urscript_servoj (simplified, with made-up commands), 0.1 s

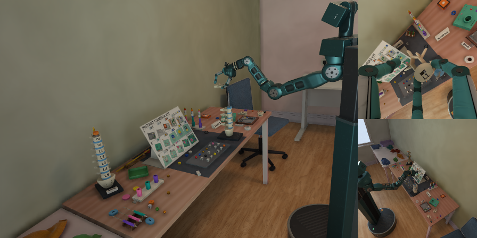R joints -33 60 82 20 -72 159, 620 416 398, 40 38 -84, -41 -74 -53, 59, tips 0 -50 152, 37 22 153, -18 10 153. Torso joints 612. Base. Camera -1094 1147 841, 92 -21 -33, -26 -96 -12
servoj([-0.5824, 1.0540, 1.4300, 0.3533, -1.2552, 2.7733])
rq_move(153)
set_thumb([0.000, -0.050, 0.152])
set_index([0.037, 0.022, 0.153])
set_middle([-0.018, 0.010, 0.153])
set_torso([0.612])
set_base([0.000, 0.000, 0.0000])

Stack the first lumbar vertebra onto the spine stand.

servoj([-0.5722, 0.9914, 1.5735, 0.3509, -1.3346, 2.7992])
rq_move(178)
set_index([0.020, 0.012, 0.148])
set_middle([-0.006, 0.003, 0.147])
set_base([0.000, 0.000, -0.0006])
